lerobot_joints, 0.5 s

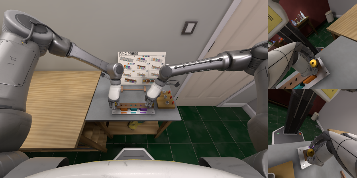R joints 82 58 -93 121 121 -52 -75, 449 -121 78, 1 0 -100, -72 70 -1, 33, tips 15 27 134, 26 77 136, 7 76 135, -11 43 71. L joints 98 41 -124 96 -42 68 39, 449 130 77, 0 0 -100, 100 -7 0, 32, tips 15 -27 134, 25 -76 135, 7 -75 136, -11 -44 71. Torso joints 713. Base. Head 0 50. Camera 135 2 607, 64 0 -77, 0 -100 0
{"right_j1.pos": 82.4, "right_j2.pos": 57.8, "right_j3.pos": -93.3, "right_j4.pos": 121.2, "right_j5.pos": 121.3, "right_j6.pos": -52.2, "right_j7.pos": -74.7, "right_grip.pos": 32, "right_thumb_x.pos": 14.7, "right_thumb_y.pos": 26.8, "right_thumb_z.pos": 134.1, "right_index_x.pos": 25.9, "right_index_y.pos": 77.0, "right_index_z.pos": 135.6, "right_middle_x.pos": 7.2, "right_middle_y.pos": 75.5, "right_middle_z.pos": 134.9, "right_ring_x.pos": -10.6, "right_ring_y.pos": 43.2, "right_ring_z.pos": 71.3, "left_j1.pos": 98.2, "left_j2.pos": 40.7, "left_j3.pos": -124.1, "left_j4.pos": 95.6, "left_j5.pos": -42.1, "left_j6.pos": 68.2, "left_j7.pos": 38.8, "left_grip.pos": 31, "left_thumb_x.pos": 14.6, "left_thumb_y.pos": -26.8, "left_thumb_z.pos": 134.4, "left_index_x.pos": 25.5, "left_index_y.pos": -75.5, "left_index_z.pos": 135.5, "left_middle_x.pos": 6.6, "left_middle_y.pos": -75.4, "left_middle_z.pos": 135.5, "left_ring_x.pos": -10.8, "left_ring_y.pos": -43.8, "left_ring_z.pos": 71.4, "t1.pos": 712.8, "forward.pos": 0.0, "left.pos": 0.0, "turn_left.pos": 0.0, "pan.pos": -0.1, "tilt.pos": 49.8}

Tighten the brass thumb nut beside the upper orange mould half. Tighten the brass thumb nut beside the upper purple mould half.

{"right_j1.pos": 82.4, "right_j2.pos": 58.5, "right_j3.pos": -93.7, "right_j4.pos": 121.9, "right_j5.pos": 120.6, "right_j6.pos": -50.4, "right_j7.pos": -72.0, "right_grip.pos": 23, "right_thumb_x.pos": 14.8, "right_thumb_y.pos": 28.0, "right_thumb_z.pos": 134.2, "right_index_x.pos": 25.7, "right_index_y.pos": 64.9, "right_index_z.pos": 135.6, "right_middle_x.pos": 7.2, "right_middle_y.pos": 67.7, "right_middle_z.pos": 135.9, "right_ring_x.pos": -10.6, "right_ring_y.pos": 43.2, "right_ring_z.pos": 71.5, "left_j1.pos": 98.5, "left_j2.pos": 40.0, "left_j3.pos": -123.9, "left_j4.pos": 95.6, "left_j5.pos": -43.4, "left_j6.pos": 69.4, "left_j7.pos": 36.8, "left_grip.pos": 20, "left_thumb_x.pos": 14.8, "left_thumb_y.pos": -29.2, "left_thumb_z.pos": 134.5, "left_index_x.pos": 25.5, "left_index_y.pos": -67.2, "left_index_z.pos": 135.5, "left_middle_x.pos": 6.6, "left_middle_y.pos": -64.1, "left_middle_z.pos": 135.6, "left_ring_x.pos": -10.8, "left_ring_y.pos": -43.8, "left_ring_z.pos": 70.8, "t1.pos": 712.8, "forward.pos": 0.0, "left.pos": 0.0, "turn_left.pos": 0.0, "pan.pos": -0.1, "tilt.pos": 49.8}
